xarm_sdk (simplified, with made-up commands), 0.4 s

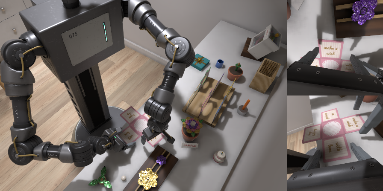R 399 -57 815, -2 75 -66, 100 3 0, 96. L 494 33 840, -17 2 -98, -14 -99 0, 100. Camera 823 -320 1806, -45 40 -80, 67 74 0
right.set_servo_cartesian([398.7, -57.3, 815.4, 180.0, -48.4, 91.7])
right.set_gripper_position(741)
left.set_servo_cartesian([494.4, 32.8, 840.2, -180.0, 10.0, -7.9])
left.set_gripper_position(773)

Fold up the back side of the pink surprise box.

right.set_servo_cartesian([398.6, -57.1, 811.3, 180.0, -48.2, 91.8])
right.set_gripper_position(625)
left.set_servo_cartesian([495.0, 33.1, 839.7, -180.0, 10.0, -7.9])
